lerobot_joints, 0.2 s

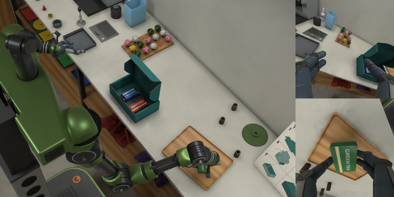R joints 25 14 103 2 -75 -162, 577 -412 80, 15 19 -97, -79 61 0, 51, tips 0 -34 145, 12 34 146, -12 34 147. L joints 67 -6 128 93 -109 66, 408 419 226, 88 -7 -46, 11 -93 35, 92, tips 0 55 145, 12 -54 147, -12 -54 146. Torso joints 590. Base. Camera -167 -820 1679, 38 44 -81, 80 -60 5
{"right_j1.pos": 25.0, "right_j2.pos": 13.7, "right_j3.pos": 103.1, "right_j4.pos": 2.1, "right_j5.pos": -74.7, "right_j6.pos": -162.0, "right_grip.pos": 40, "right_thumb_x.pos": 0.0, "right_thumb_y.pos": -34.1, "right_thumb_z.pos": 144.9, "right_index_x.pos": 11.5, "right_index_y.pos": 34.2, "right_index_z.pos": 146.5, "right_middle_x.pos": -11.5, "right_middle_y.pos": 33.9, "right_middle_z.pos": 146.7, "left_j1.pos": 66.7, "left_j2.pos": -6.5, "left_j3.pos": 128.4, "left_j4.pos": 93.3, "left_j5.pos": -109.0, "left_j6.pos": 66.3, "left_grip.pos": 73, "left_thumb_x.pos": 0.0, "left_thumb_y.pos": 55.3, "left_thumb_z.pos": 145.3, "left_index_x.pos": 11.5, "left_index_y.pos": -53.6, "left_index_z.pos": 146.6, "left_middle_x.pos": -11.5, "left_middle_y.pos": -53.8, "left_middle_z.pos": 146.4, "t1.pos": 590.3, "forward.pos": 0.0, "left.pos": 0.0, "turn_left.pos": 0.0}

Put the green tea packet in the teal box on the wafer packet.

{"right_j1.pos": 17.0, "right_j2.pos": 10.0, "right_j3.pos": 114.8, "right_j4.pos": -8.6, "right_j5.pos": -83.5, "right_j6.pos": -147.9, "right_grip.pos": 29, "right_thumb_x.pos": 0.0, "right_thumb_y.pos": -25.7, "right_thumb_z.pos": 143.5, "right_index_x.pos": 11.5, "right_index_y.pos": 26.3, "right_index_z.pos": 145.5, "right_middle_x.pos": -11.5, "right_middle_y.pos": 26.9, "right_middle_z.pos": 145.6, "left_j1.pos": 66.8, "left_j2.pos": -6.4, "left_j3.pos": 128.4, "left_j4.pos": 93.3, "left_j5.pos": -109.0, "left_j6.pos": 66.3, "left_grip.pos": 73, "left_thumb_x.pos": 0.0, "left_thumb_y.pos": 54.9, "left_thumb_z.pos": 145.2, "left_index_x.pos": 11.5, "left_index_y.pos": -54.0, "left_index_z.pos": 146.6, "left_middle_x.pos": -11.5, "left_middle_y.pos": -53.8, "left_middle_z.pos": 146.2, "t1.pos": 590.2, "forward.pos": 0.1, "left.pos": 0.0, "turn_left.pos": 0.0}
